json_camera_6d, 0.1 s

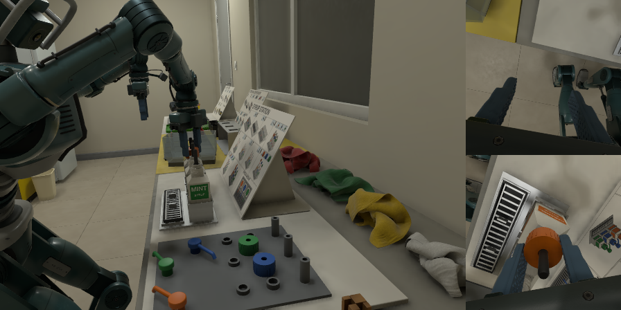R -126 -14 967, 7 96 26, 63 -24 74, 41. L -321 -144 1150, 6 96 26, 19 24 -95, 65. Base. Camera 392, -5 -97 -26
{"right": {"position": [-0.126, -0.014, 0.967], "rotation": [-0.776, -0.111, 0.621, 0.627, -0.244, 0.740], "gripper": 0.041}, "left": {"position": [-0.321, -0.144, 1.150], "rotation": [0.981, -0.104, 0.166, 0.187, 0.241, -0.952], "gripper": 0.065}, "base": [0.000, 0.000, 0.000]}

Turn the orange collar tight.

{"right": {"position": [-0.126, -0.012, 0.967], "rotation": [-0.759, -0.118, 0.640, 0.648, -0.229, 0.726], "gripper": 0.031}, "left": {"position": [-0.321, -0.144, 1.149], "rotation": [0.981, -0.104, 0.166, 0.187, 0.241, -0.952], "gripper": 0.065}, "base": [0.000, 0.000, 0.000]}
